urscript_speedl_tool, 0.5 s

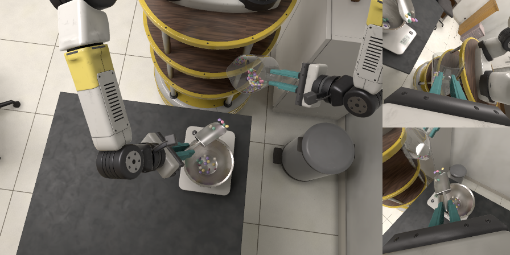R -6 836 169, 53 81 26, 60 -14 -79, 15. L 252 806 380, -58 65 49, 6 -56 83, 22. Camera 1745, 1 96 27, 100 -1 0

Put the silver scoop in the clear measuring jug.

speedl(in_tool([0.192, -0.115, 0.053, 0.42, -0.09, 0.35]), a=5) # right
rq_move(253) # right
speedl(in_tool([0.024, -0.008, -0.002, -0.08, -0.20, -0.24]), a=5) # left
rq_move(254) # left
